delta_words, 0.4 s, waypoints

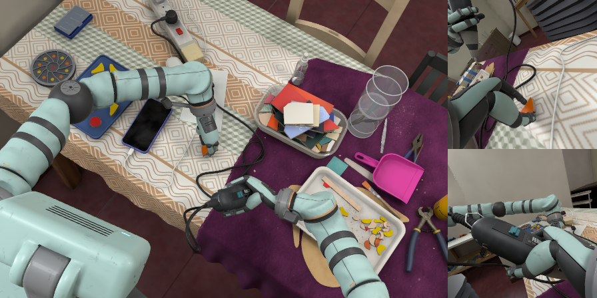R 65 990 358, -88 37 -30, -35 -8 93, 13, tips 12 14 106, 21 47 104, 5 33 91. L 31 1142 559, -1 100 0, -48 0 88, 11, tips 12 -23 105, 13 -57 106, 5 -37 57. Base. Camera 1155, 6 90 44, 100 -7 0

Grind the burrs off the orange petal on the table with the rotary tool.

R up 1 tipaway 0 close 13t503515499i496486494m501497496 L right 0 open 5t500504500i500497500m500499503 B500500500
